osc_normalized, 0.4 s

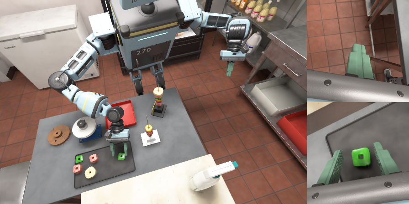R 596 -370 56, 67 -23 -71, -34 -94 -1, 54. L 465 317 231, 46 -21 -86, -43 -90 -1, 0. Base. Camera 887 -255 824, -56 17 -81, 36 93 -5

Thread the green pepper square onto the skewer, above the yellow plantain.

[0.037, -0.013, -0.180, 0.000, -0.001, -0.084, 0.01, 0.000, 0.000, 0.000, 0.000, 0.000, 0.000, 0.99, 0.000, 0.000, 0.000]
